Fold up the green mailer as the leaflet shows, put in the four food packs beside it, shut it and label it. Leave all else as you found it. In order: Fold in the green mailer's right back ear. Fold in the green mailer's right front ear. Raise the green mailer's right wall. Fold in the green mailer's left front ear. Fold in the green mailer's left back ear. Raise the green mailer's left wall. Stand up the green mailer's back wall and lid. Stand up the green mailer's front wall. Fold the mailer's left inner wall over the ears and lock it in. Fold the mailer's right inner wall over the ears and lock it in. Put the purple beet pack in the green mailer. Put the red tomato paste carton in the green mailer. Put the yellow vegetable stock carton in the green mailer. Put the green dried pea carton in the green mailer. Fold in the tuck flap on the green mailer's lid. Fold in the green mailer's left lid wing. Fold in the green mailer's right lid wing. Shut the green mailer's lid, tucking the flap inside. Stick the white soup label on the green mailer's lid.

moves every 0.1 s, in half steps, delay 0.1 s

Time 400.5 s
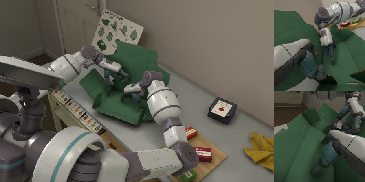C539 R500762540501600501418500557084t519487652i518628652m509554591e553734424 L479744564528596490405528509027t527475633i525410635m508446592e357740514

L508542512t496501501
L508542512t495502501
R504558501 Lm500500501
Lt494502501
hold
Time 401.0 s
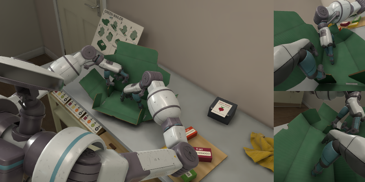C539 R500762540501600501418500557084t518487652i518628652m509554591e552734424 L479745564527596490404528508026t527474633i525410635m509446592e357741514

Lt494502501
R505512509499500502500 Lt493502501
R507512508496498502500
R503512505498498503500t503500500i503500501m500500501
R502478501t501498500i501502500 L507538511t492501502
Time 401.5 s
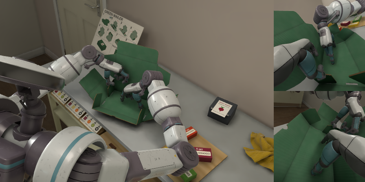C539 R500762540501600500418501557082t520488652i520628653m509554591e553733424 L479745564526596490404526507026t526475633i525410635m509446593e357740515

R502434504499500502500i502502500m500501501 L507536511m500499501
R504402508499502502500 L507534511t491501501
R503400505499502502500
R513406490504506501500e526460493 Lt491501501
R526416467512510502500 Lt491501501
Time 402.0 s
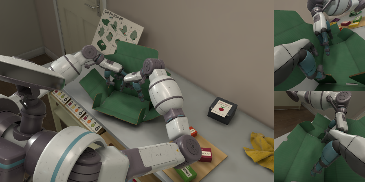C539 R500740540500600501418500558085t521486652i522630653m509555593e555726427 L479745564525596490404526507026t526474633i525410635m509446593e357740515

R541442438519514505500 L505534509t490501501m500499501
R550472417523516506500
R556496407530518501500
R556504407533518493500 L507534511m500499501
R553508412536516487500
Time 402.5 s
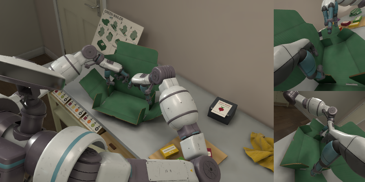C539 R512728520501597524428484567085t521486652i522630653m509555593e568726402 L479745564525596490404526507026t524474633i525410635m509446593e357740515

R548512421535516482500
R543516430535516479500 L504534511
R541516436534514476500
R536516445530512478500
R531514455526512480500
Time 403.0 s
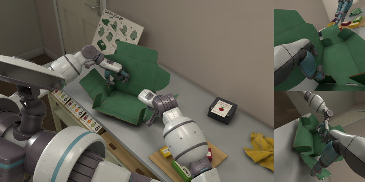C539 R525729500523582553434474570085t521486652i522630653m509555593e574722359 L479744564525596490404526507026t524474633i525410635m509445593e357740515

R519512477516508487500e498474435
R507508495e502484476
Re501496498 Lm500499500
R504506508
Lt492501501
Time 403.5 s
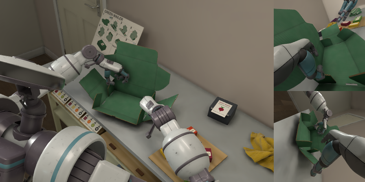C539 R528730495532574559435471570085t521486652i522630653m509555593e574717344 L479744564525596490404526507027t524474633i525410635m509445593e357740515

Rt513508503i501506498m500499504 Lt493501501
Rt551537500i504516493m498507530
Rt572574481i510533481m497554560 Lm500501500
Rt556601455i511538472m493616539
Rt504603443i510526479m495617501 Lt494501501
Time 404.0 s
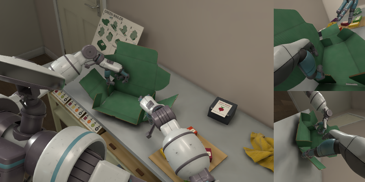C539 R528730495532574559435472570060t588539644i529656640m502584646e574717344 L479744564525596490404526507026t524474633i525410635m508445593e357740515

Rt479567460i506511489m505570477
Ri503506493m505522485
Rt489508497m504509492
R502508507t492505498m501507494 Lt494502501
R503524512m500506494 L504532511
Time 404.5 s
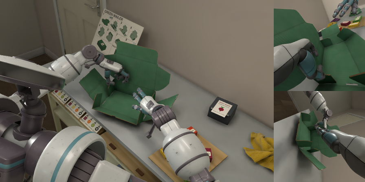C539 R528730495532574559435472570036t578625594i537677620m506685630e574717344 L479744564525596490404526507026t524474633i525410635m508446593e357740515

R503544518t499501498 Lm500499500
R504562524t501500499
R504570524497498500500t499501500 Lt495501501
R506568525
R506566528 Lm500500501
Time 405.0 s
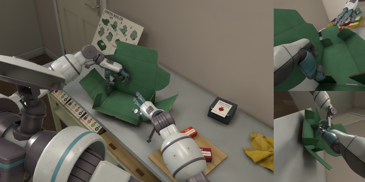C539 R529742498531575559434472570036t575627592i537677619m506689626e571723345 L479744564525596490404526507027t525475633i525410635m508445592e357740515

R508556529
R510544529499500502500
R517526537490502510500
R518514548479502519500
R522512556473500524500
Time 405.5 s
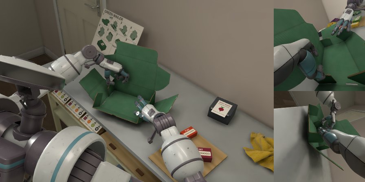C539 R531753506528579555436472572035t573628591i537677619m506689626e569730350 L479744564525596490404526507027t525475633i525410635m508446593e357740515

R521520557472500529500t499500501
R520528555473502530500 Lt495501501
R518534551476504530500
R512540543479504529500t501498502
R508542535481504531500t502498502
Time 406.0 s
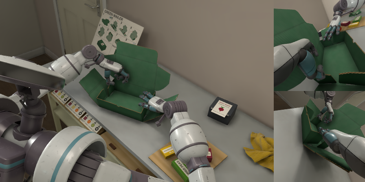C539 R534758517504593535444473578034t573628591i537677619m506689626e570732369 L479744564525596490404526507026t525474633i525410635m508446593e357740515

R501540521482506532500t500499502
R494538508487506533500
R488538503487504533500 L505532509t496501501
R487536500488502531500t501498501 Lt497501501
R492530501492502519500t502498502
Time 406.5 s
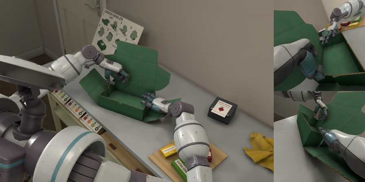C539 R531764520475594523456468584035t572628591i537677619m506690625e566737375 L479745564526596490404527508026t524474633i525410635m508446593e357740515

R497524500495502506500t501498502 Lm501499500
Rm499498503 Lt498502501
hold
Rt500499503m498497504 L504532511
R502528504t499499503m498496505
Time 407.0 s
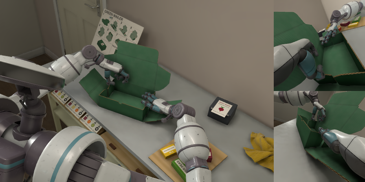C539 R530765519469592523460465585036t572628591i537677619m507692623e565739375 L479745564526596490404527508026t524474633i525410635m509445592e357740515

R502540504t500499503m498495505 Lt498502501m500500501
R502550501m498495506
R502556501m497495506 L506534512t499502501
R502558501t501497504
R502560501m495494508 Lt499503502
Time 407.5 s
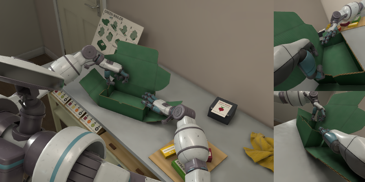C539 R530766519468591526460463584034t571630589i537677619m509693621e564741375 L479745564526596490404527509026t524474633i525410635m509445593e358740515

hold
R500558500t503495506m494492510 Lt500504502
Rt503495507 L504536511
Rt503495507m493490513
Rt505494508m493489513
Rm492486516 L507532511
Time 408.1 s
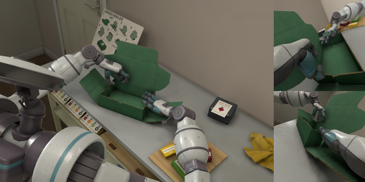C539 R530766520468591527460461583036t570630588i537677619m509696618e563742374 L479745564526596490404527509025t523473633i525410635m509445594e358740515

Rt504493508m492484518 L507516511t501505502
Rt503493509m492486515 L503492510t502505501
Rt504493508m492486515 L495462506498500493500
R500556497t504493508m491486514 L483434502501502493500t501500500m499500500
Rt503493508m491487513 L461436492506504492500t500497499
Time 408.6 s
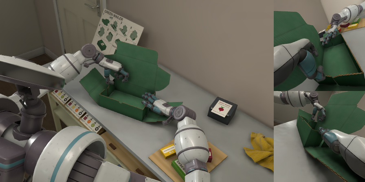C539 R530766520467590527459460582034t571629590i537677619m508690625e563742374 L479741564528596490405529509030t525478634i525410635m509446593e357739515

R500554497t505493508m491488513 L443448485510506490500t499497499
Rt507492508m490487512 L433458482512508489500
Rm490489511 L434460483512508489500m501500500
L447468486509508492500
Rm490490510 L463478491505506494500
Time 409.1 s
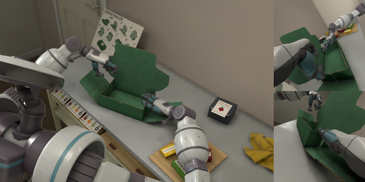C539 R530765520467591527459461582033t571628593i537677619m507686629e564741374 L463725559536593498408536518027t524474633i525410635m508446593e342738513

Rm490491509 L483492499502504497500
Rt507494506m490491509 L498502503
R500556497m490491509
Rt504495506m490492509
Rt504495505m491492509
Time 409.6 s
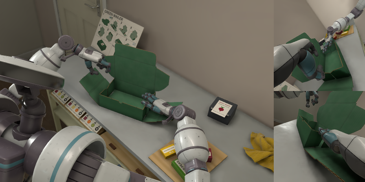C539 R530765520468591527459461583035t573628592i537677619m506688627e564741374 L458721557539592500410538522027t524474633i525410635m509446593e337738512

Rm492490510
Rt504494506m492490511 L507506508
Rt505494506
Rm493489511
Rm493489512
